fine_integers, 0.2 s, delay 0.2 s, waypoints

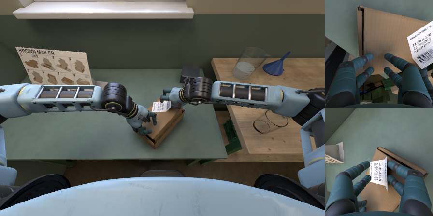R 466 -29 145, 42 43 -80, -15 -84 -53, 36, tips 19 -26 131, 19 26 131, -19 26 131, -19 -26 131. L 337 60 130, 2 -36 -93, 84 -50 21, 22, tips 18 19 131, 19 -19 131, -19 -19 131, -19 20 131. Base. Head 0 57. Camera 123 0 608, 54 0 -84, 0 -100 0
46572,-2923,14547,-25516,3577,-5070,3623,1876,-2611,13092,1857,2632,13076,-1857,2599,13099,-1857,-2638,13135,33744,5968,12989,24533,13393,-2269,2245,1849,1928,13126,1857,-1937,13118,-1857,-1930,13110,-1857,1959,13139,0,0,0,-14,9984

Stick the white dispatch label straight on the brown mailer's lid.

46611,-2842,14287,-25840,3238,-998,3578,1878,-2611,13083,1857,2639,13074,-1857,2561,13106,-1857,-2642,13130,33779,5913,12976,24570,13358,-2250,2302,1868,2009,13145,1857,-2024,13178,-1857,-1890,13139,-1857,1874,13152,12,-89,-8,147,9978
